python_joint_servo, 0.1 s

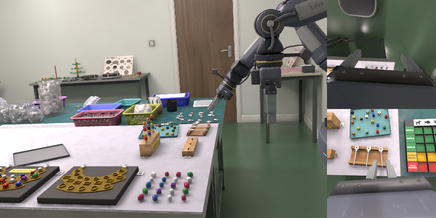R joints -5 34 -34 98 67 20 91, 594 -346 949, 64 8 -77, 13 -99 0, 23. L joints -6 1 -14 105 -21 73 -2, 363 329 1079, 0 0 -100, 0 100 0, 110. Torso joints 526. Base. Camera 408 1239 1297, 25 -95 -21, -97 -23 -8
right.servo_j([-0.089, 0.597, -0.591, 1.717, 1.168, 0.353, 1.580])
right.gripper.move(0.023)
left.servo_j([-0.098, 0.011, -0.239, 1.824, -0.361, 1.275, -0.040])
left.gripper.move(0.110)
torso.move(0.526)
base.move(0.000, 0.000, 0.000)

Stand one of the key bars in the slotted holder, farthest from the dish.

right.servo_j([-0.045, 0.733, -0.546, 1.585, 1.207, 0.354, 1.586])
left.servo_j([-0.098, 0.010, -0.239, 1.825, -0.361, 1.275, -0.040])
